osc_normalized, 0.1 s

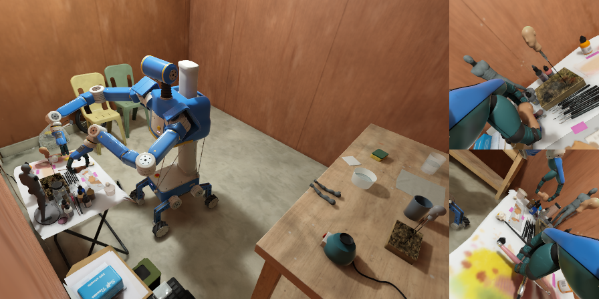R 640 -226 50, 1 3 -100, 17 98 3, 5, tips 15 37 124, 23 58 125, 4 57 125. L 628 78 140, 13 3 -99, -97 -20 -14, 60, tips 15 -9 124, 21 -82 125, 4 -85 125. Base. Camera 760 1289 1085, -57 -57 -59, -76 64 11

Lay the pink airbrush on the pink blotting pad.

[0.038, 0.020, 0.002, 0.003, -0.011, -0.109, 1.00, 0.000, 0.000, 0.000, 0.000, 0.000, 0.000, 0.000, 0.000, 0.000, 0.000, 0.000, 0.000, 0.000, 0.000, 0.000, 0.07, 0.000, 0.000, 0.000, 0.000, 0.000, 0.000, 0.000, 0.000, 0.000, 0.000, 0.000, 0.000]
